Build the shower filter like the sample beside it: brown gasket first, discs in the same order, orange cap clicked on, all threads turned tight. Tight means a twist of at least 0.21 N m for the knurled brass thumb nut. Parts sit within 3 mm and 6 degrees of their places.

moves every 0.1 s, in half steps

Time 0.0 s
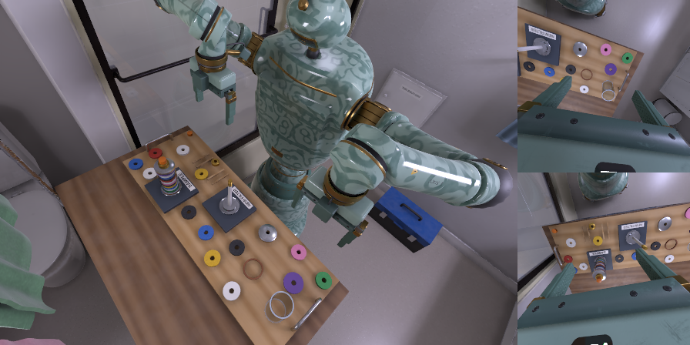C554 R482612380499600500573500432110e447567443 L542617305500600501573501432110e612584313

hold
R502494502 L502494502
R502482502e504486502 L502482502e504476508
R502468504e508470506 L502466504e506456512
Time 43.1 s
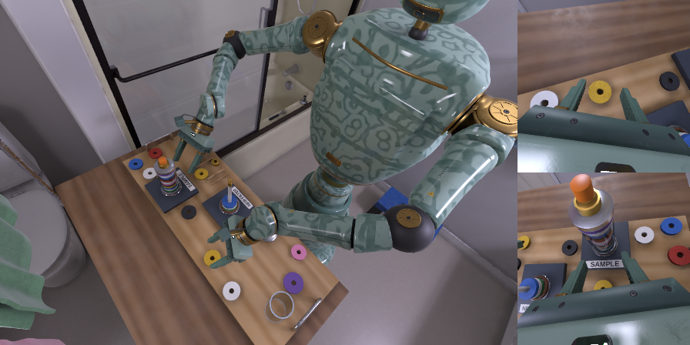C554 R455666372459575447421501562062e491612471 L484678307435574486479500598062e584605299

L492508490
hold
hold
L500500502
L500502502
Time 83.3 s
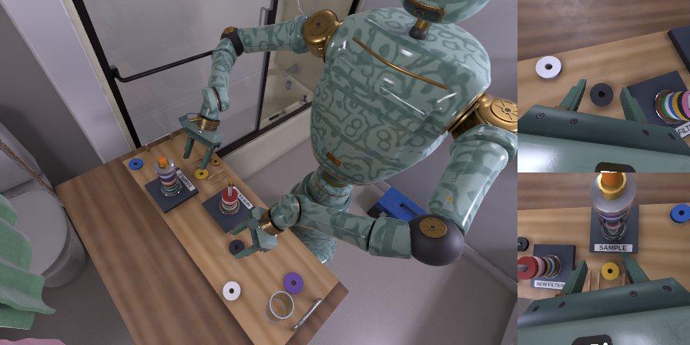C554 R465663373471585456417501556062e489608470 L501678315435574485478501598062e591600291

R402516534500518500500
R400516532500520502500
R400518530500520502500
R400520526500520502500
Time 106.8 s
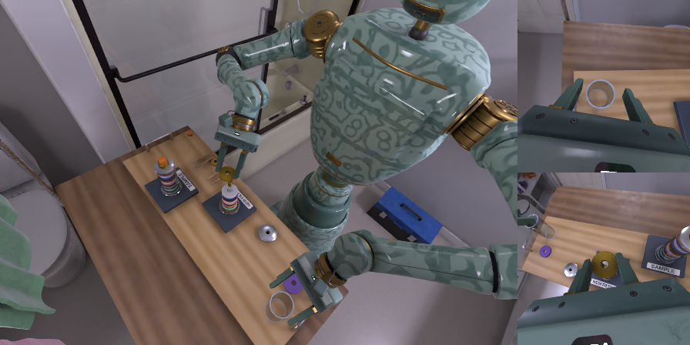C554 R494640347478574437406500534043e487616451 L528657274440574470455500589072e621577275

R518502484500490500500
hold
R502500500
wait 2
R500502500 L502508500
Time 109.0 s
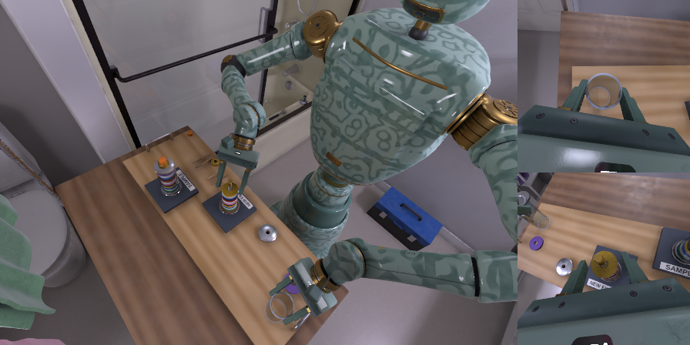C554 R495656345480574436405501531060e491623451 L529666273440574470454500589057e620584275

L500500502
R502498502500502500500 L500498502
R502502506502504500500 L500488504
R504506514504508500500 L502474508
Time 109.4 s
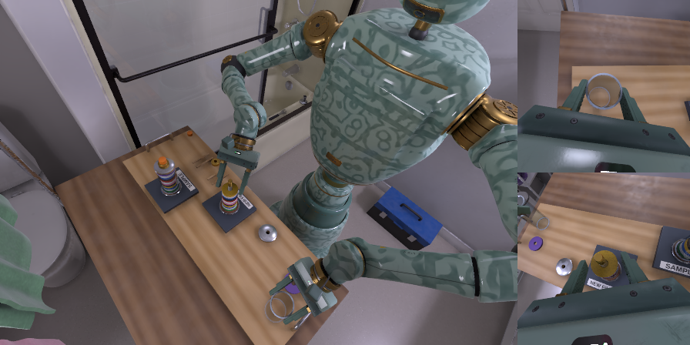C554 R495656346479575437405500532060e491623451 L529665273440574470455500589057e620583275

R508510526506516498500 L506450514
R508516538510524496500 L506428520
R508522546512528494500 L504414526500502500500
R508526548514530492500 L502406532
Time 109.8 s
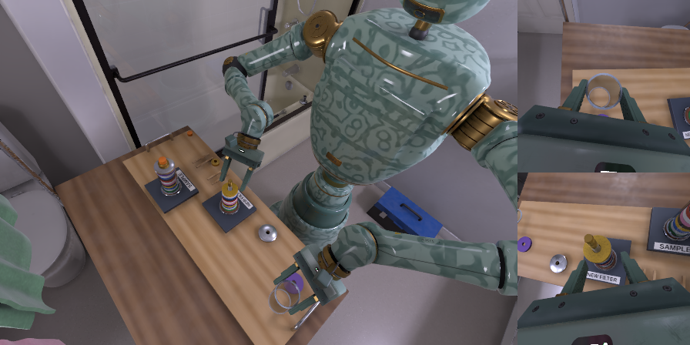C554 R497660353472579446412501547060e492625453 L530651277440574470455500589057e623574274

R504524548514532492500 L498406540500502500500
R502524548514532490500 L492408548500504500500
R498520548514532490500 L484414556500506500500e484432520
R494516546512532490500 L476420564e472436524
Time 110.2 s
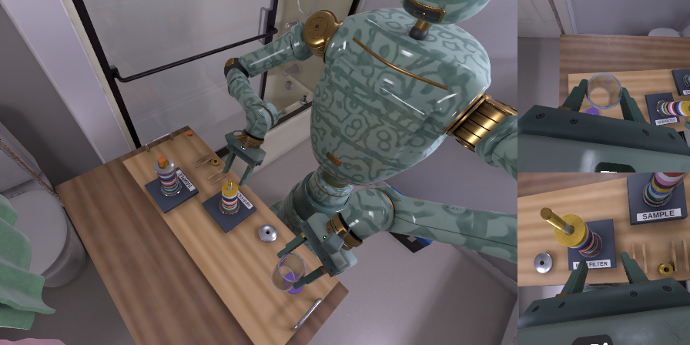C554 R497665364467586462426501567060e494626454 L528631287439574472458500591057e623560277

R490512542512532488500 L470430572500504500500e462446528
R488510538512530488500 L464444576500506498500
R488508536510532488500 L458456580500508500500
R486508534508532486500e502498504 L454466586500508500500
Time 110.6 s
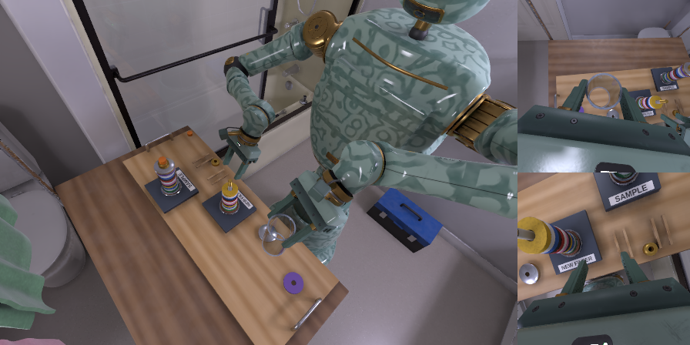C554 R495668372468592477444501583060e493625455 L520618304438574474462500592057e613550284

R484508534508530486500 L452478588500508500500
R484508534508532486500 L448486588500510500500
R484508530508532486500 L446496588500510502500
R482510528506532486500 L446504586500510502500
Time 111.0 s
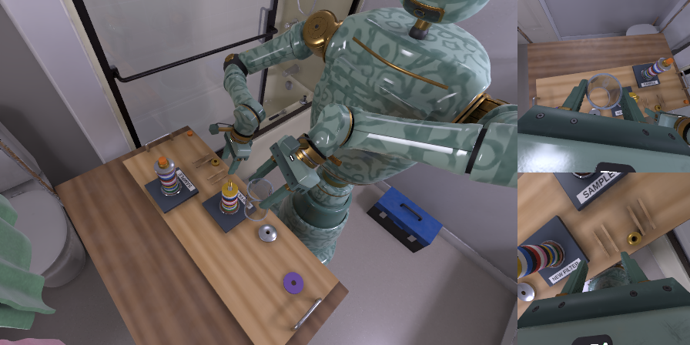C554 R491669379473596489463501593060e493624456 L510615321437575478467500594057e597546294

R482512528504532486500 L448510586500510500500
R482514530504532484500 L448516586500510500500
R480516530502530484500 L452518578500510502500
R480516526500530486500 L458520566500510502500
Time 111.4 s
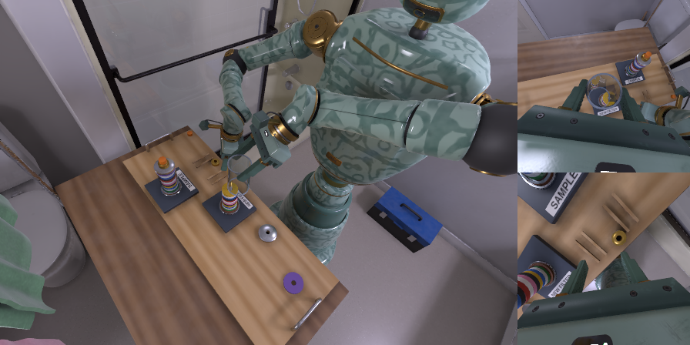C554 R486673386484599498489500599060e492621460 L498619342436575483475500597057e583549306

R480518526500532484500 L470516548500508502500
R480518524500532484500 L484508528
R480516522500528486500 L494502510500502500500
R484516520498524488500 L498500502
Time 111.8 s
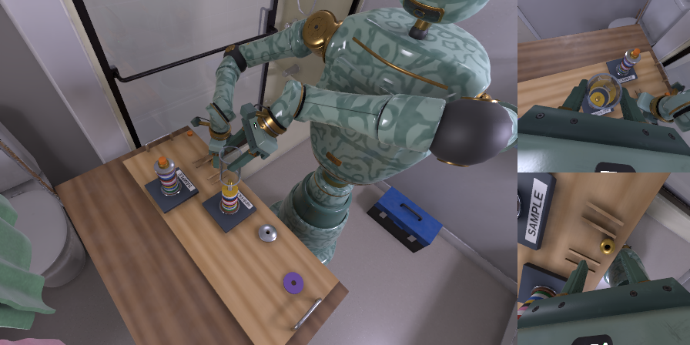C554 R482677391496600501513500599060e492620463 L493622349435574485478500598057e577552310

R488512514498518492500
R492508510500512496500 L502500500
hold
hold
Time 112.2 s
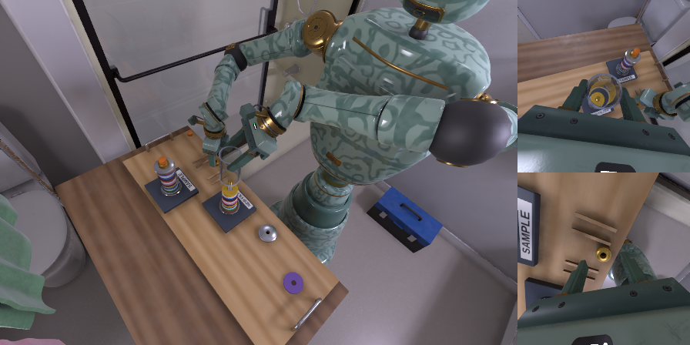C554 R480679393500600500523500597060e493620465 L493622349435574486479500598057e577552310

hold
hold
L500510500
L500526500
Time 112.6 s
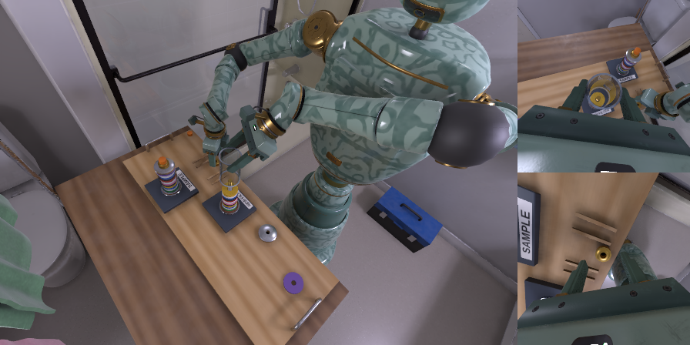C554 R480679393500600500523500597060e493620465 L493624349435574486479500598057e577553310

L502542500
L502552502
L502546502
L502534502
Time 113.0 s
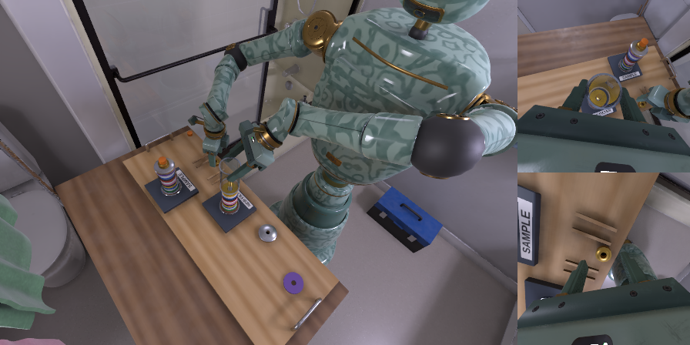C554 R480679393500600500523500597060e493620465 L493634350435574486478500598057e575559310

L502528500
L502530500
L502542500
L500552500
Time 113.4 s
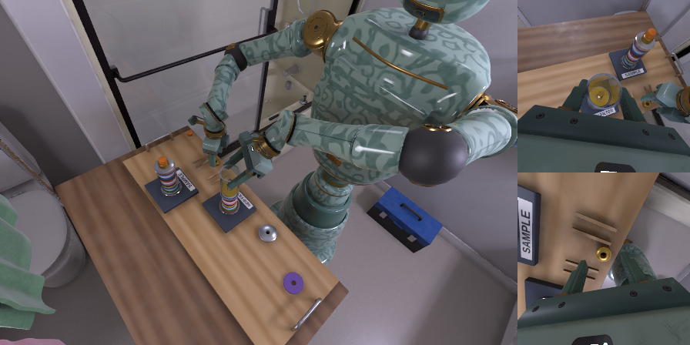C554 R480679393500600500522500597060e493620465 L493641350435574486478500598057e573565310

L500556500
L502558500
L502558500
L502552500
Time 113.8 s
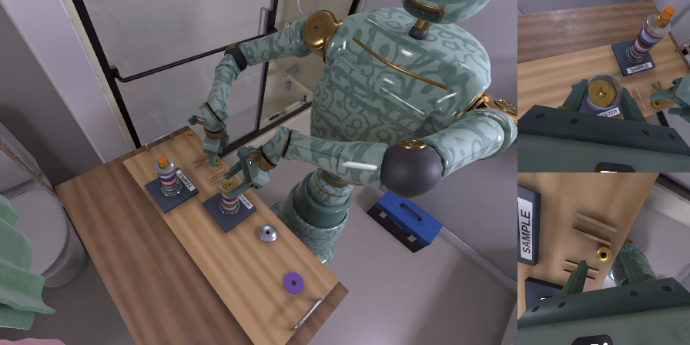C554 R480679393500600500522500597060e493620465 L493655350435575486478500598057e571574311

L502536500
L502520500
L502510500
hold
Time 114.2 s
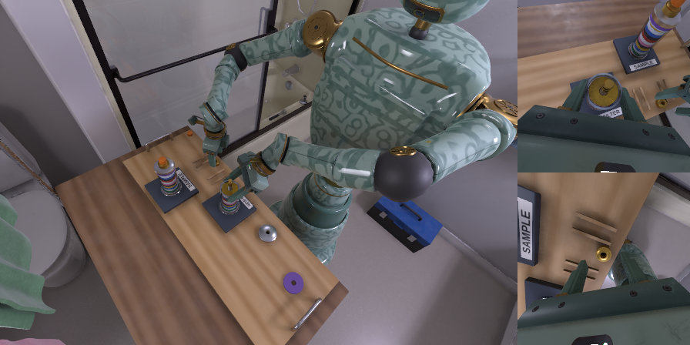C554 R480679393500600500522500597060e493620465 L493659350435574486478500598057e570579311

hold
L500500500500500500515
L500498500
hold
hold
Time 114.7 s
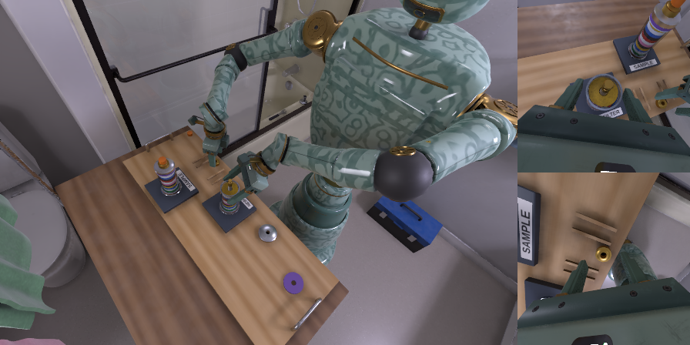C554 R480679393500600500523500597060e493620465 L493659350435574486478500598072e570579311

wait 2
L506500502
L518502504500496500500e500498500
L538506502500490500500e500496500
L560510502500482502500
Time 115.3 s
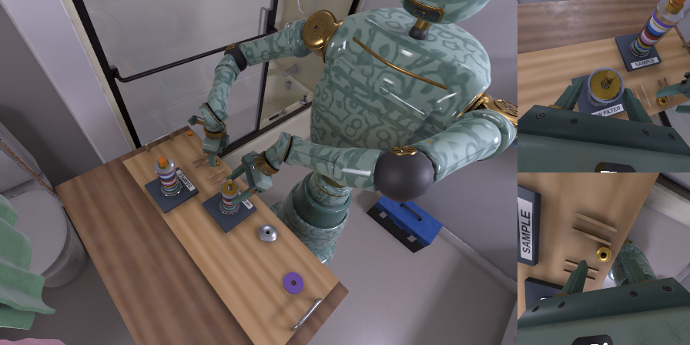C554 R480679393500600500522500597060e493620465 L497660350435575483475500597072e570578311

L576510492498474502500
L586506476498470500500
L588504460500466500500
L580502444500464500500
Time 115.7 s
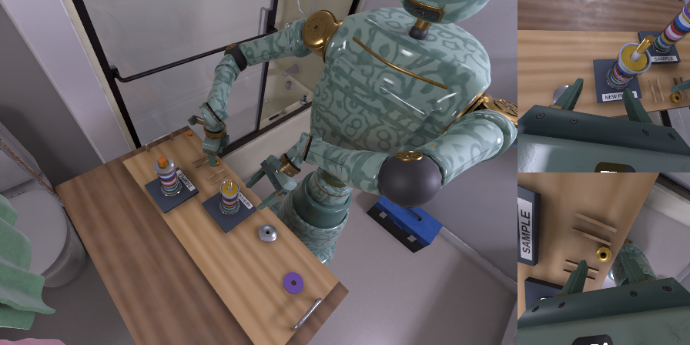C554 R480679393500600500522500597060e493620465 L515662345440574470455500589072e573578308

L570500430500464500500
L562502420500466500500
L556506414500464500500
L550510408498464500500
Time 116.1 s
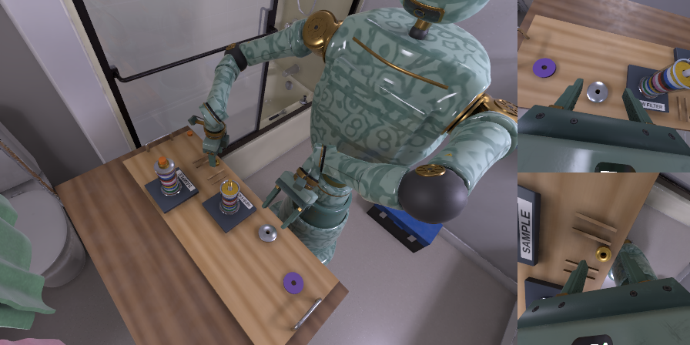C554 R480679393500600500523500597060e493620465 L529663329450574455433499574072e579577300

L544516406498464498500e544526454
L540524408500464498500e556548446
L536532410500466500500e556548452
L532538412500466502500e546542466
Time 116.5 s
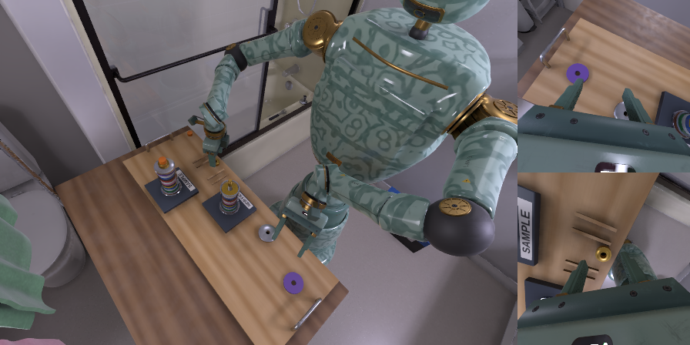C554 R480679393500600500523500597060e493620465 L537667311462575445417500556072e590585289

L528540420500468500500e544550474
L524542428498470500500e536548482
L520536442498476500500
L512524464500486500500
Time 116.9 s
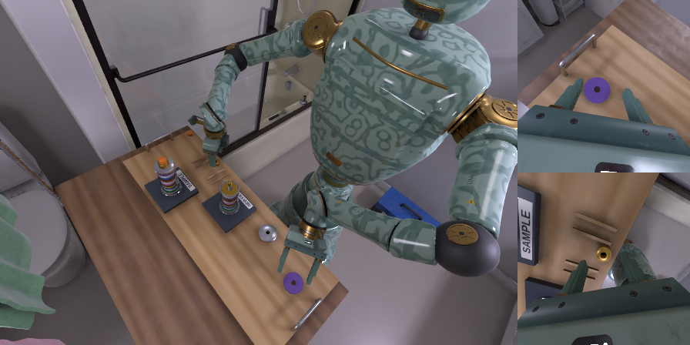C554 R480679393500600500523500597060e493620465 L543677292478574437406500534072e597594285

L504510482500492500500
L502504494
L500500500
L500498500
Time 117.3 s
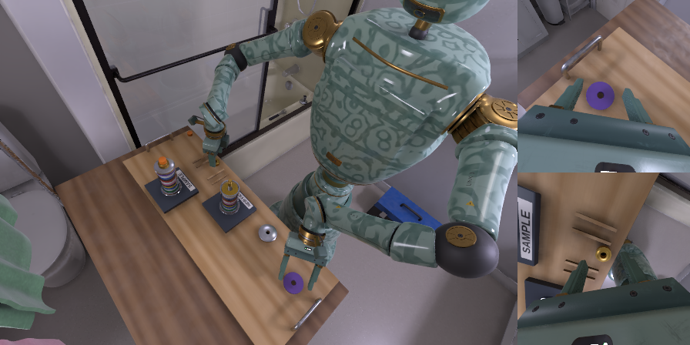C554 R480679393500600500522500597060e493620465 L543679290480574436405500530072e598595285

hold
hold
L500504500
L502512502
L502520502
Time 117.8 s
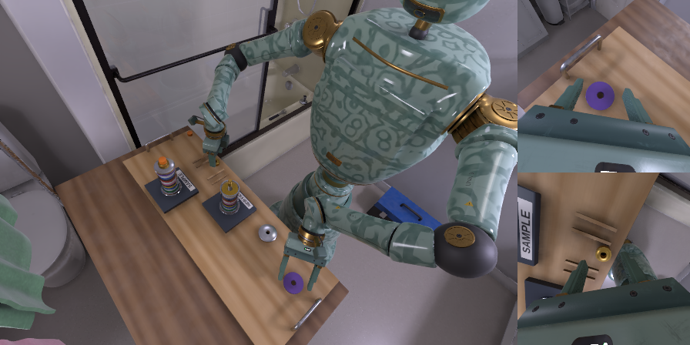C554 R480679393500600500522500597060e493620465 L543679290480574436405500530072e598595285

L502526502
L502522502
L502514500
L502506502
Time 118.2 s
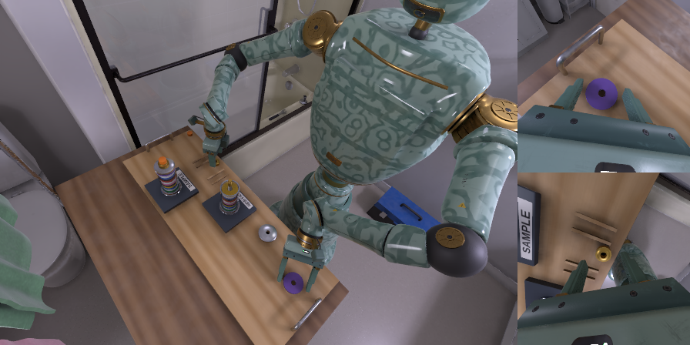C554 R480679393500600500522500597060e493620465 L543684290480574436405500530072e597599286

hold
hold
hold
L500500500500500500476
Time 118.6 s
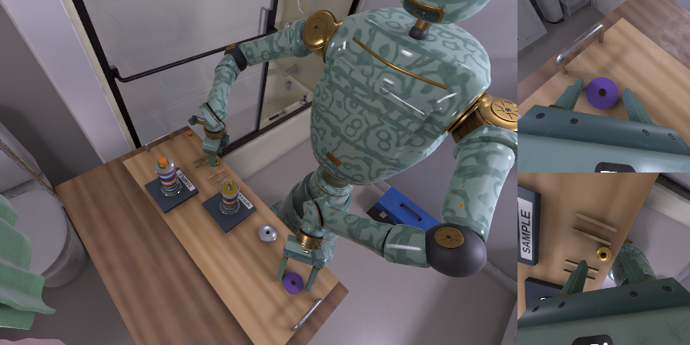C554 R480679393500600500523500597060e493620465 L543685290480574436405500530069e597599286

hold
hold
hold
L500492500500502500492
L498482502500506500500
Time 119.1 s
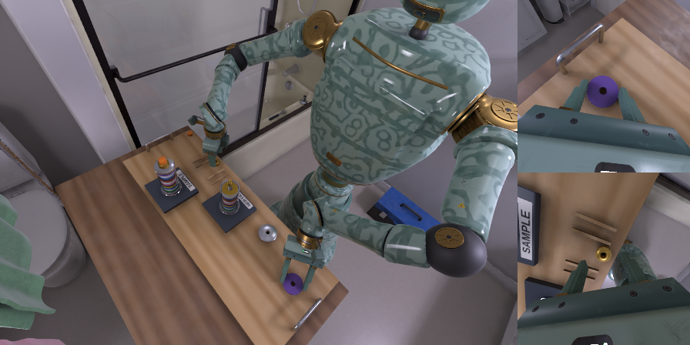C554 R480679393500600500523500597060e493620465 L543684290480574436405500531055e597598286

L490462508500514500500
L484440518500522500500
L476426532500528500500
L468420546500530500500
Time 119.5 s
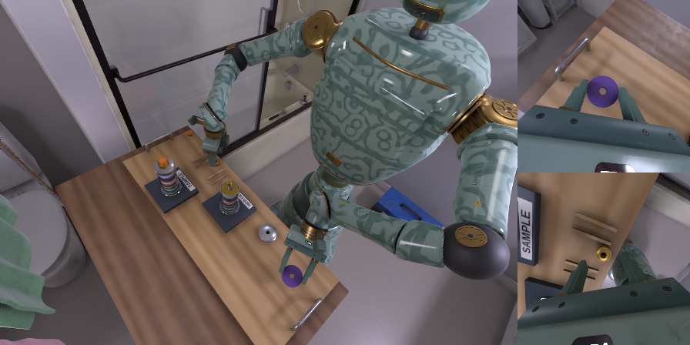C554 R480679393500600500523500597060e493620465 L540672294469574440411500546055e599590284

L460422556500532500500
L454430564500532498500e476450512
L450436570500532500500
L446444574500532500500
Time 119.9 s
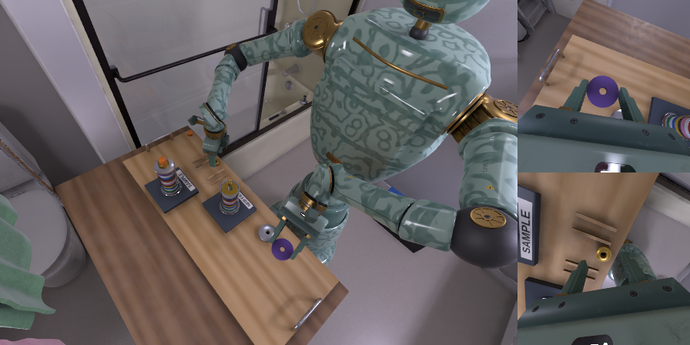C554 R480679393500600500523500597060e493620465 L530657308456574449425500566055e594580286

L442448576500532500500
L438454576500532500500
L436458576500532500500
L434462578502532500500
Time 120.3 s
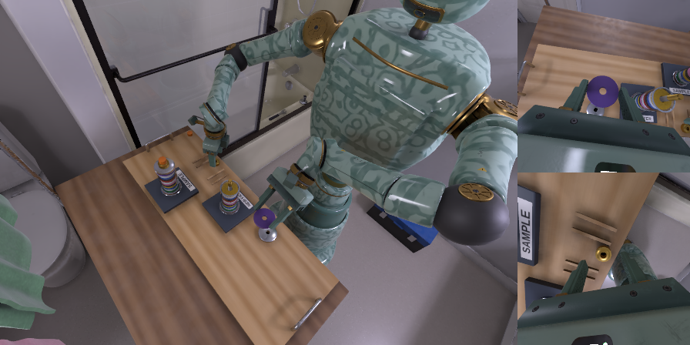C554 R480679393500600500523500597060e493620465 L516646325445574461443501582055e586575292

L432468576502532500500
L430474576500534500500
L434482572500534500500
L438490566502532500500
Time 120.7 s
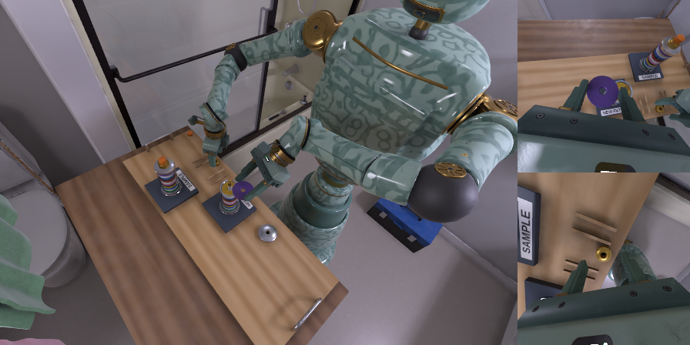C554 R480679393500600500522500597060e493620465 L501640341438575476465501594055e578574300

L452498550502524502500
L468502532500516502500
L484504516500510500500
hold
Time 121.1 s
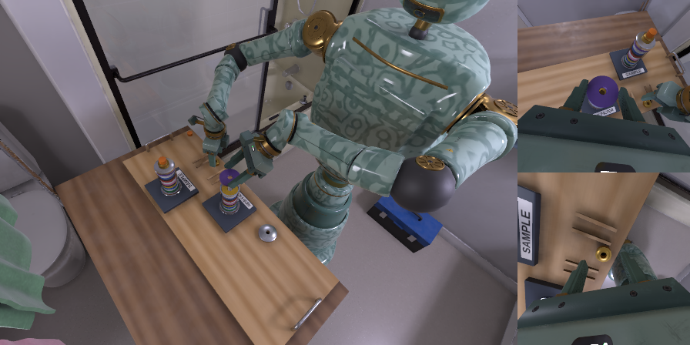C554 R480679393500600500522500597060e493620465 L493640350435574485479501598055e575577305

hold
hold
hold
L502502500
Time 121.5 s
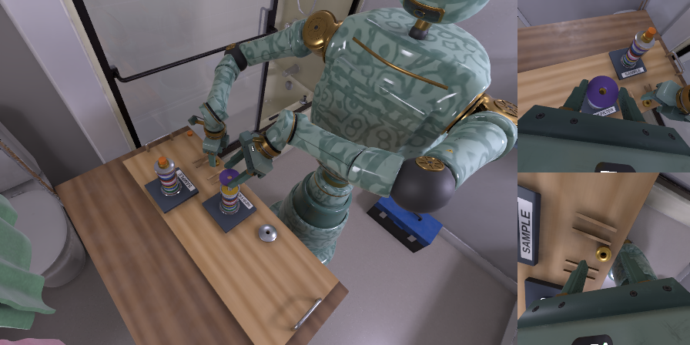C554 R480679393500600500522500597060e493620465 L493640350435574486479500598055e575577305

L502506500
L502512500
L502516500
L502522500
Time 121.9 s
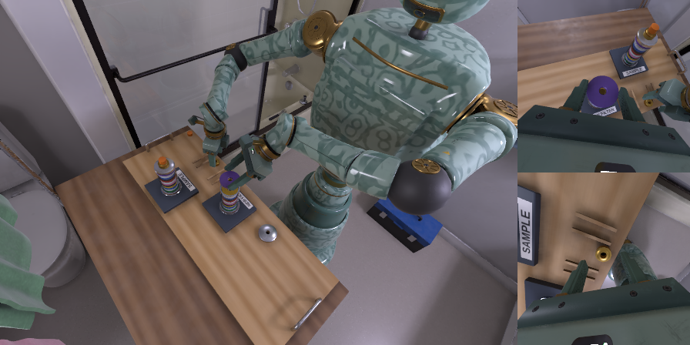C554 R480679393500600500523500597060e493620465 L494644350435575486479500598055e575578305

L502526500
L500534498
L500540498
L502532500
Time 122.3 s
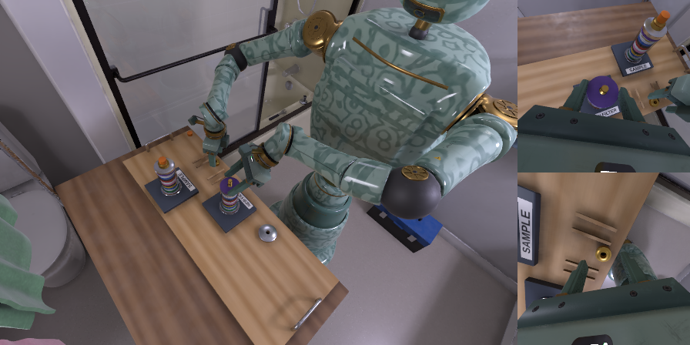C554 R480679393500600500523500597060e493620465 L494650349435575486479500598055e574584305

L502520500
L500508500
hold
hold
hold
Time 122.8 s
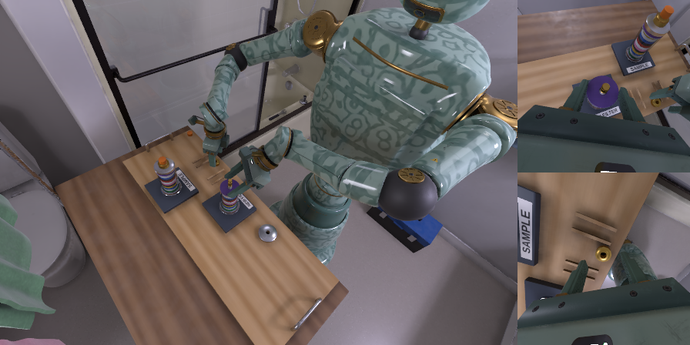C554 R480679393500600500522500597060e493620465 L494653349434574486479500598055e574585305

L502502500500500500518
L502500500
hold
hold
hold
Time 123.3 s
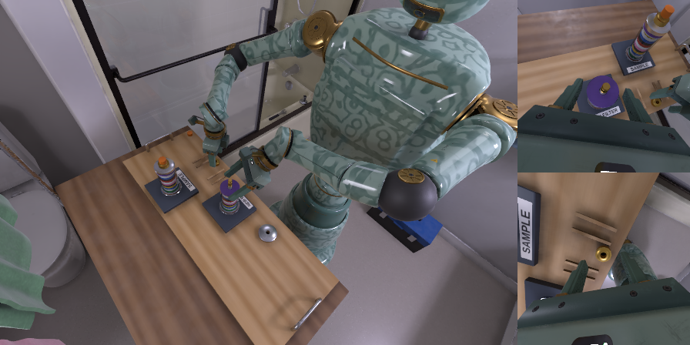C554 R480679393500600500522500597060e493620465 L494653349434574486479500598073e574586305

L500498500
L506498500
L520498500
L542500496
L566506488
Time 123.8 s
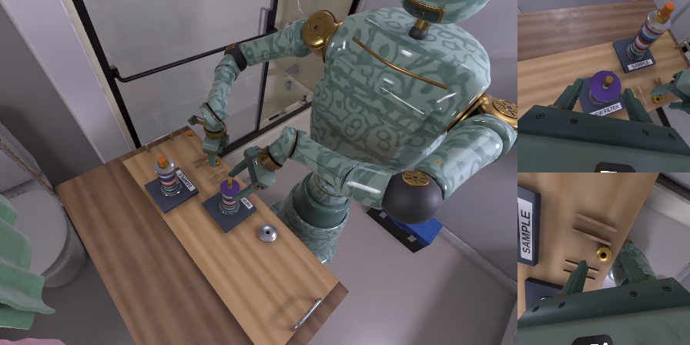C554 R480679393500600500522500597060e493620465 L498653349434574486479500598073e576585303

L578520474
L574540458
L564560446
L552570438
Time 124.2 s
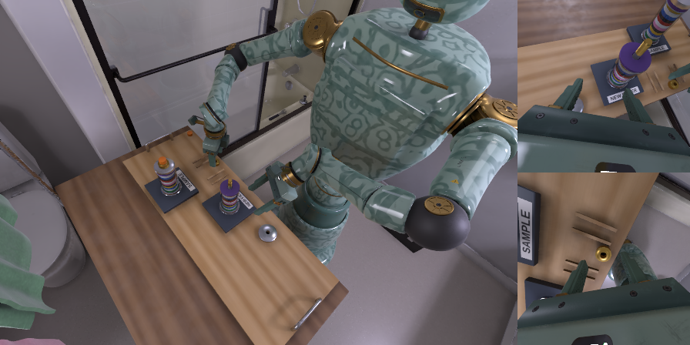C554 R480679393500600500523500597060e493620465 L514661340434574486479500598073e586590292

L544570440
L540568446
L534556460
L524538476
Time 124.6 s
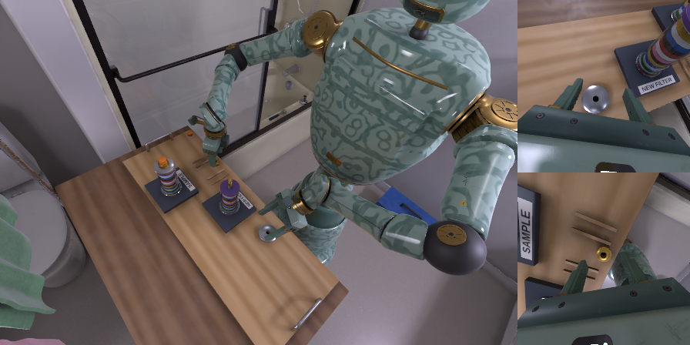C554 R480679393500600500523500597060e493620465 L522676329434574486479500598073e597598286

L512520488
L504508496
hold
hold
hold
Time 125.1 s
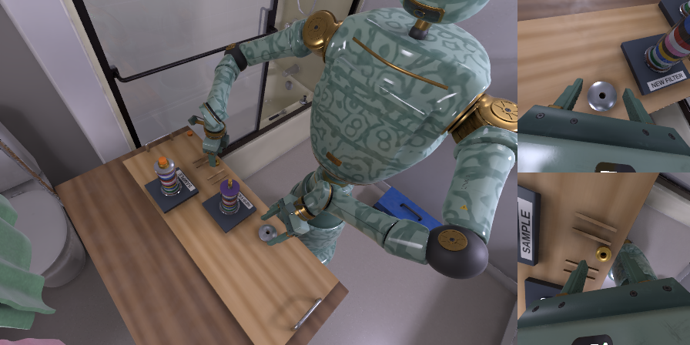C554 R480679393500600500523500597060e493620465 L524679327434574486479500598073e598599286

hold
hold
L500498502
hold
hold
L500498500
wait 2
L504502502
L506508504
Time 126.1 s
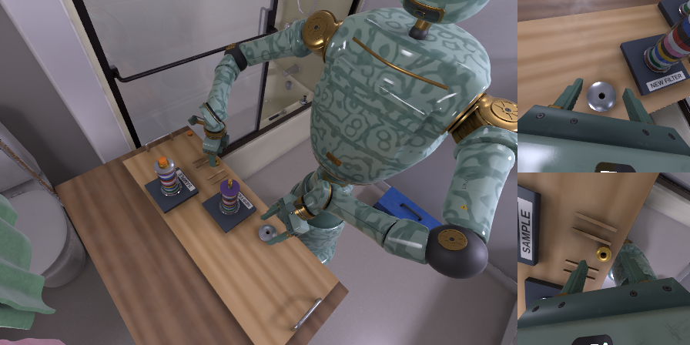C554 R480679393500600500522500597060e493620465 L524679328434574486479500598073e598600286

L504516502
L502522502
L502518502
L502510500
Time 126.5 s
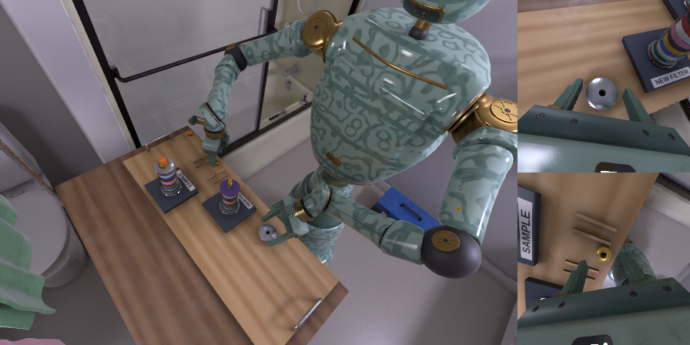C554 R480679393500600500523500597060e493620465 L525682328434574486479500598073e598602287

L502506500
hold
hold
hold
L500500500500500500476
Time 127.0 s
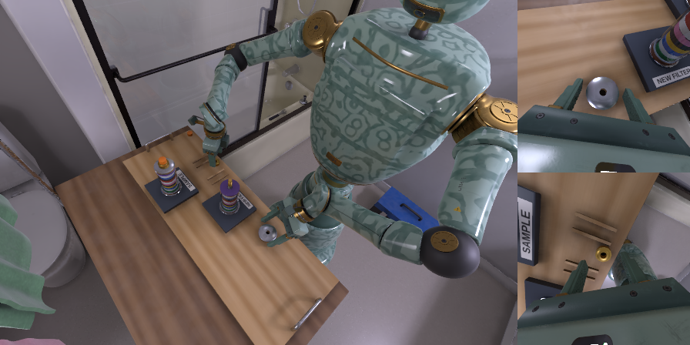C554 R480679393500600500522500597060e493620465 L525683328434574486479500598073e598603287

hold
hold
hold
L500492502e494490500
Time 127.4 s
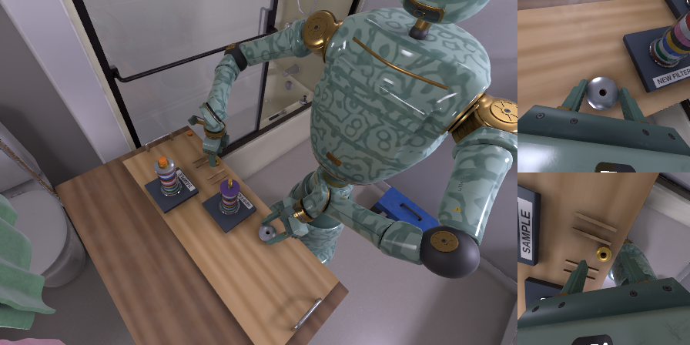C554 R480679393500600500522500597060e493620465 L525683328434574486479500598058e598603287

L498484504
L494466508
L490444514
L488426518
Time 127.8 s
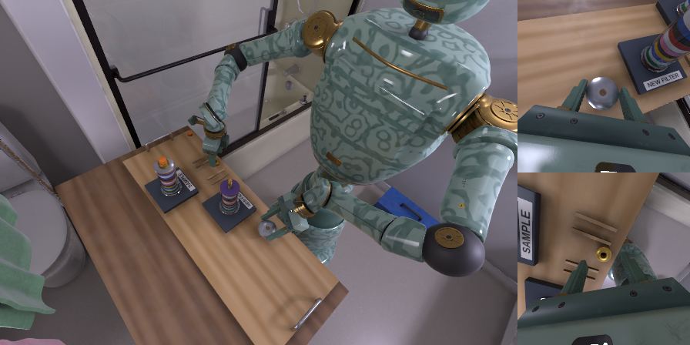C554 R480679393500600500523500597060e493620465 L523676330434574486479500598058e596598286

L482414522
L476410526
L472412528
L462414530
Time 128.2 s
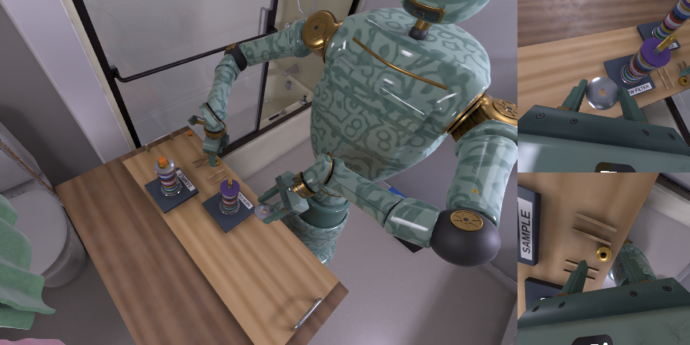C554 R480679393500600500523500597060e493620465 L518657335435574486479500598058e592585288

L454420532
L444432534
L434442536
L430460538
